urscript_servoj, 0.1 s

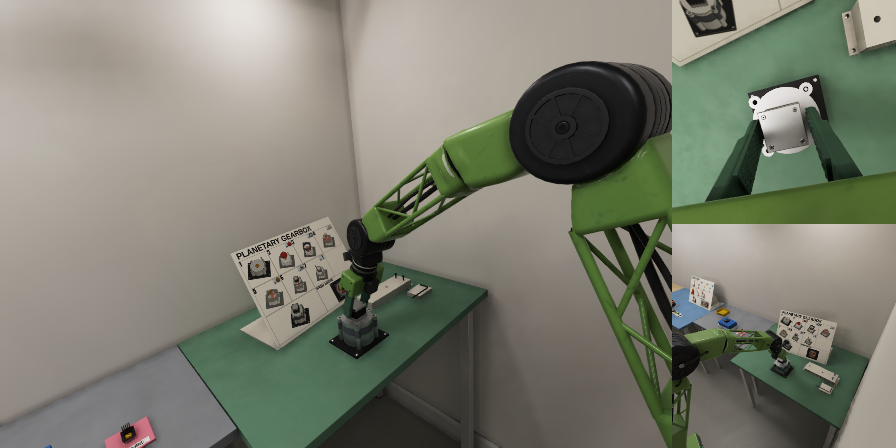R joints -9 20 103 5 38 -11, 818 134 91, 32 11 -94, 29 -96 -1, 51. Torso joints 268. Camera 112 462 548, 89 -38 -26, -42 -90 -11
servoj([-0.1577, 0.3479, 1.8006, 0.0929, 0.6551, -0.1959])
rq_move(131)
set_torso([0.268])

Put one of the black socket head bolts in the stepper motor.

servoj([-0.1577, 0.3369, 1.7767, 0.0888, 0.6902, -0.1906])
